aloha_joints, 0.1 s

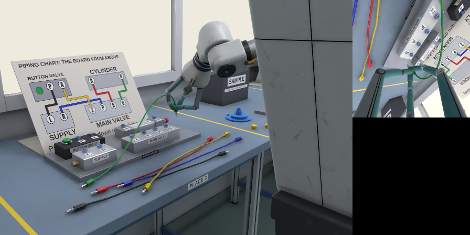R joints 72 69 -96 112 31 -54 63, 675 -402 919, 65 -13 -75, 76 10 64, 0, tips 0 -2 194, 9 2 198, -9 2 198. Torso joints 386. Base. Camera -70 268 1187, 71 -64 -29, -67 -75 1
[1.263, 1.210, -1.667, 1.951, 0.543, -0.950, 1.106, 0.00, 0.000, -0.002, 0.194, 0.009, 0.002, 0.198, -0.009, 0.002, 0.198, 0.386, 0.000, 0.000, 0.000]

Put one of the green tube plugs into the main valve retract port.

[1.206, 1.188, -1.655, 1.935, 0.393, -0.915, 1.383, 0.11, 0.000, 0.008, 0.190, -0.017, -0.009, 0.185, 0.016, -0.010, 0.186, 0.386, 0.000, 0.000, 0.000]
